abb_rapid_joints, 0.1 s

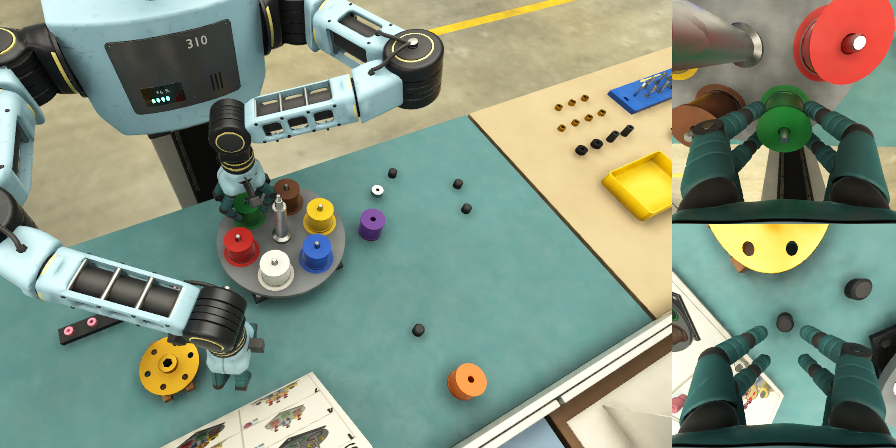R joints 85 19 -99 71 -92 78 82, 544 -84 46, 0 0 -100, -87 50 0, 33, tips 19 -25 131, 19 24 131, -19 24 131, -19 -24 131. L joints 98 24 -106 134 -93 76 19, 265 38 91, 0 1 -100, 0 -100 -1, 38, tips 20 27 130, 19 -27 131, -19 -28 131, -19 28 131. Torso joints 730. Base. Camera 751 -51 783, -45 29 -84, 44 89 7
T_ROB_R: MoveAbsJ [84.9,19.5,-99.0,71.2,-91.5,78.4,82.1], vmax, fine, tool0;
T_ROB_R: g_MoveTo 32.6;
T_ROB_R: Set_thumb [18.5,-24.6,131.0];
T_ROB_R: Set_index [18.6,24.2,130.8];
T_ROB_R: Set_middle [-18.6,24.4,131.3];
T_ROB_R: Set_ring [-18.6,-23.9,131.3];
T_ROB_L: MoveAbsJ [98.4,24.2,-106.0,133.6,-92.9,76.2,18.9], vmax, fine, tool0;
T_ROB_L: g_MoveTo 38.2;
T_ROB_L: Set_thumb [19.7,27.2,130.4];
T_ROB_L: Set_index [18.6,-27.2,130.5];
T_ROB_L: Set_middle [-18.6,-27.9,130.6];
T_ROB_L: Set_ring [-18.6,28.2,130.5];
Set_torso [730.1];
Set_base [0.0,0.0,0.0];

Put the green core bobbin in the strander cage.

T_ROB_R: MoveAbsJ [82.7,18.9,-99.6,69.9,-92.5,76.0,81.7], vmax, fine, tool0;
T_ROB_R: g_MoveTo 32.8;
T_ROB_R: Set_thumb [18.5,-24.8,131.0];
T_ROB_R: Set_index [18.6,24.2,130.6];
T_ROB_R: Set_middle [-18.6,25.0,130.7];
T_ROB_R: Set_ring [-18.6,-24.4,130.9];
T_ROB_L: MoveAbsJ [98.7,24.2,-105.6,133.6,-92.5,76.5,18.9], vmax, fine, tool0;
T_ROB_L: g_MoveTo 48.7;
T_ROB_L: Set_thumb [19.2,34.2,130.4];
T_ROB_L: Set_index [18.6,-34.7,130.5];
T_ROB_L: Set_middle [-18.6,-35.4,130.6];
T_ROB_L: Set_ring [-18.6,34.7,130.5];
